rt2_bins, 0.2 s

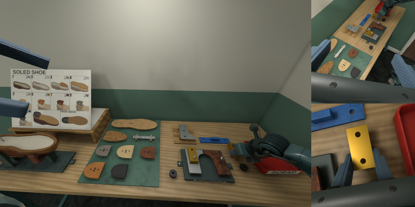R 542 -285 30, 48 7 -87, 17 -99 1, 34. L 245 237 466, 56 -61 -56, -82 -53 -23, 110. Base. Camera 117 18 532, 83 17 -54, 21 -98 0

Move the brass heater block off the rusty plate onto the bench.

0 129 127 120 128 129 128 144 128 128 128 128 128 128 0 128 128 128
